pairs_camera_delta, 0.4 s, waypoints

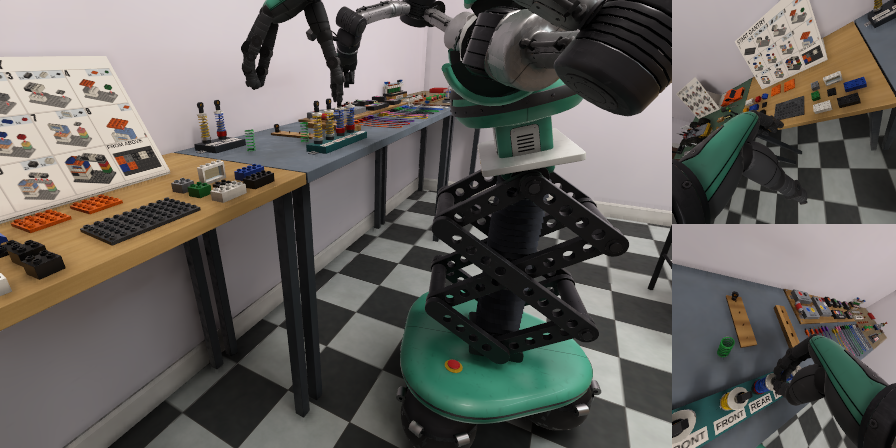R 8 -387 1117, 2 91 41, -19 -40 90, 7, tips 14 34 124, 24 54 125, 6 57 125, -10 41 57, -22 42 51. L -55 -210 522, 4 91 42, 99 1 -12, 96, tips 15 12 123, 21 -106 124, 4 -106 125, -13 -107 122, -28 -104 102. Base. Camera 1042, -3 -91 -41

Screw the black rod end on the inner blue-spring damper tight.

R: position x=+0 y=+2 z=-2 rotation rx=-0.9 ry=-27.6 rz=-13.5 grip=+16 thumb thumb_x=+1 thumb_y=-8 thumb_z=+0 index index_x=+0 index_y=+12 index_z=+0 middle middle_x=+0 middle_y=+10 middle_z=+0 ring ring_x=+0 ring_y=+0 ring_z=+3 little little_x=+0 little_y=+0 little_z=+3 | L: position x=+0 y=+0 z=+0 | base forward=+0 left=+0 turn_left=+0.0
